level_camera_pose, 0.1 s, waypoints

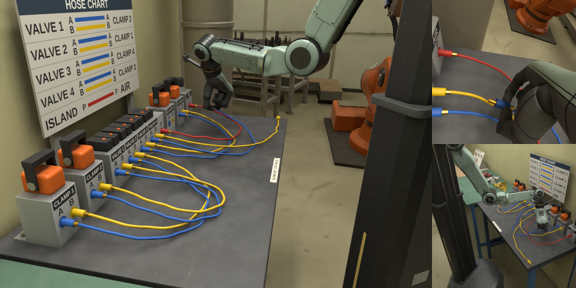R -19 388 1235, -25 97 -5, 67 21 71, 0, tips 21 48 127, 26 74 130, 8 54 76, -14 52 67. Base. Camera 462, 0 39 92, 100 0 0
R495597559475597495567521571000t500500500i500500500m500500500r500500500 B500500500

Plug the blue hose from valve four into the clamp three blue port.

R483600541474592471534537586000t505519489i502479489
